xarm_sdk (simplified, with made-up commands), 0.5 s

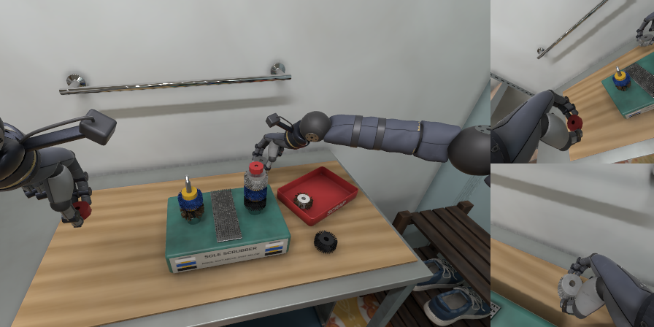R 721 40 105, 2 43 -90, 100 -5 0, 48, tips 15 15 124, 24 77 125, 6 79 125, -10 43 56, -22 41 51. L 467 429 284, 0 0 -100, -100 -6 0, 25, tips 16 -26 124, 24 -66 125, 6 -66 125, -10 -43 56, -22 -42 51. Base. Camera 131 268 576, 77 -23 -60, -29 -96 0
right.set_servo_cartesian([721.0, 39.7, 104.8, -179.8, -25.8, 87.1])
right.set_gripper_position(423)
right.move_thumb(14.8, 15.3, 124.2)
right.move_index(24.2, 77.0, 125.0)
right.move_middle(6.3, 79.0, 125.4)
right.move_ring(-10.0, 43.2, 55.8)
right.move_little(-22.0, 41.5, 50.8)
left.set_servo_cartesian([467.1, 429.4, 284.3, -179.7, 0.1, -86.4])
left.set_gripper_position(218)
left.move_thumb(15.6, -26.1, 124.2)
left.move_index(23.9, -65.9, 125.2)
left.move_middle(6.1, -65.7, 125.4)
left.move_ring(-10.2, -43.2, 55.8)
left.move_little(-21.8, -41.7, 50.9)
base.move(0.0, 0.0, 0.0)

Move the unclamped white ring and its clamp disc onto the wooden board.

right.set_servo_cartesian([740.2, 8.9, 35.7, -179.9, -25.8, 84.2])
right.set_gripper_position(292)
right.move_thumb(16.2, 30.0, 122.2)
right.move_index(23.6, 69.9, 124.0)
right.move_middle(6.5, 71.5, 123.1)
right.move_ring(-10.2, 43.4, 55.7)
right.move_little(-21.7, 41.5, 50.7)
left.set_servo_cartesian([467.0, 429.7, 284.3, -179.7, 0.1, -86.4])
left.set_gripper_position(89)
left.move_thumb(16.9, -39.3, 121.1)
left.move_index(22.7, -59.0, 124.1)
left.move_middle(5.9, -58.9, 123.0)
left.move_ring(-10.6, -42.8, 55.3)
left.move_little(-21.4, -41.6, 50.8)
